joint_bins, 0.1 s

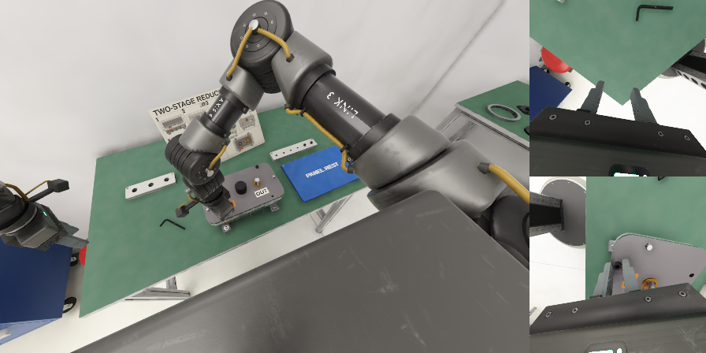R joints 104 -11 -123 109 -52 2 -89, 385 17 109, 0 0 -100, 90 43 0, 18. L joints 114 56 -123 122 -72 5 95, 430 380 192, 0 -1 -100, -85 -53 0, 48. Torso joints 799. Base. Camera 116 -27 664, 53 -22 -82, -38 -92 0

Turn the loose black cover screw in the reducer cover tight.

130 127 126 128 130 128 83 41 128 128 128 128 128 128 128 110 128 128 128 128
